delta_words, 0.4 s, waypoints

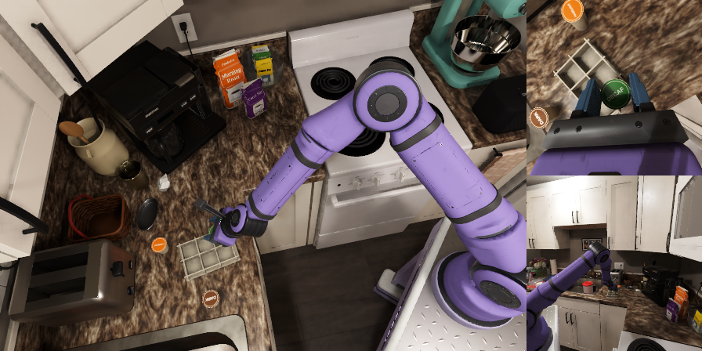R -218 866 331, -65 74 17, 24 0 97, 46. Camera 950, -7 86 51, 100 8 0

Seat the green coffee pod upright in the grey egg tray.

R right 3 down 13 near 1 close 5
